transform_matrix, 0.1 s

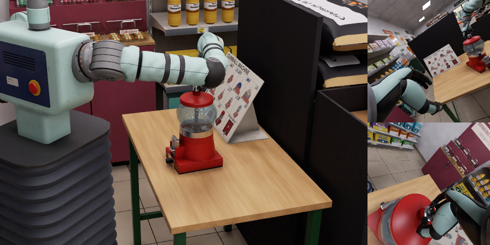R 521 -223 302, -6 -13 -99, 46 88 -15, 13, tips 16 21 90, 14 58 92, 6 36 54. L 403 336 372, 11 -34 -93, -88 41 -25, 44, tips 12 -11 105, 18 -67 105, 3 -68 105. Base. Camera -1063 -1230 1037, 75 51 -42, 56 -83 0
right matrix: -0.886 0.459 -0.064 0.521 0.464 0.876 -0.133 -0.223 -0.005 -0.147 -0.989 0.302; gripper: 0.013; thumb: 0.016 0.021 0.090; index: 0.014 0.058 0.092; middle: 0.006 0.036 0.054
left matrix: -0.469 -0.876 0.113 0.403 -0.847 0.409 -0.340 0.336 0.252 -0.255 -0.934 0.372; gripper: 0.044; thumb: 0.012 -0.011 0.105; index: 0.018 -0.067 0.105; middle: 0.003 -0.068 0.105
base: 0.000 0.000 0.000

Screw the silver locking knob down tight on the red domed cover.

right matrix: -0.594 0.797 -0.111 0.519 0.805 0.587 -0.089 -0.225 -0.006 -0.142 -0.990 0.301; gripper: 0.000; thumb: 0.016 0.027 0.088; index: 0.016 0.050 0.088; middle: 0.006 0.037 0.053
left matrix: -0.469 -0.876 0.113 0.404 -0.847 0.410 -0.337 0.335 0.249 -0.254 -0.935 0.372; middle: 0.003 -0.067 0.105
